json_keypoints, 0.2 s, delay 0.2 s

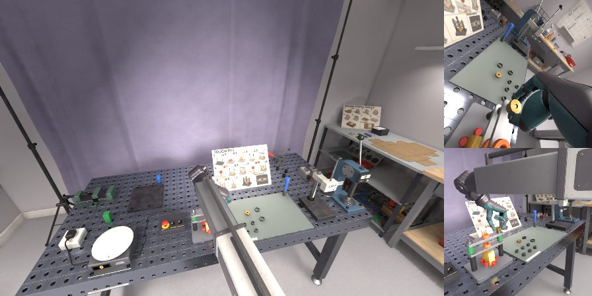R 727 82 1020, -6 1 -100, -6 -100 0, 23, tips 14 25 122, 24 62 123, 7 64 122, -8 28 65, -17 31 56. Base. Camera 45 162 1720, 88 -11 -47, -12 -99 0
{"arm": {"points": [734.2, 81.2, 1140.3, 728.7, 103.1, 1020.5, 726.1, 60.5, 1020.4], "thumb": [14.3, 25.5, 122.0], "index": [23.8, 62.3, 122.8], "middle": [6.6, 64.0, 122.0], "ring": [-7.9, 27.7, 64.7], "little": [-17.0, 30.6, 56.3]}, "base": [0.0, 0.0, 0.000]}

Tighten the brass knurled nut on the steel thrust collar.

{"arm": {"points": [736.0, 79.4, 1140.0, 730.4, 94.3, 1020.3, 723.6, 67.3, 1020.5], "thumb": [17.2, 45.3, 116.0], "index": [22.7, 55.2, 120.8], "middle": [5.8, 57.5, 119.8], "ring": [-8.0, 28.3, 63.2], "little": [-16.6, 30.7, 57.4]}}
